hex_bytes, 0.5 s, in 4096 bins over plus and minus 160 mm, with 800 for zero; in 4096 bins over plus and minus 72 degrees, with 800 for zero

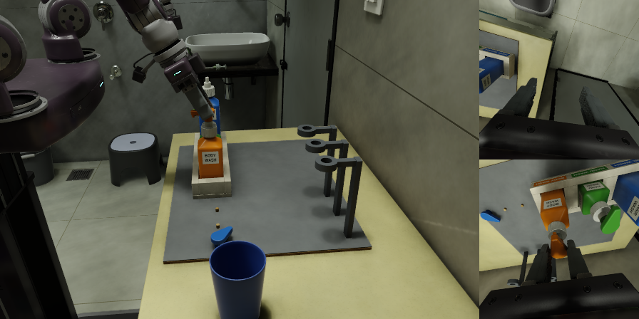R -80 289 777, 45 89 3, -6 0 100, 29. L -206 261 1162, 14 99 3, -17 0 99, 73. Base. Camera 1420, -1 47 88, 100 2 0

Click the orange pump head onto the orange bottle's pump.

7CC8017A8800800800CFA7F57FF805800800800393800800800
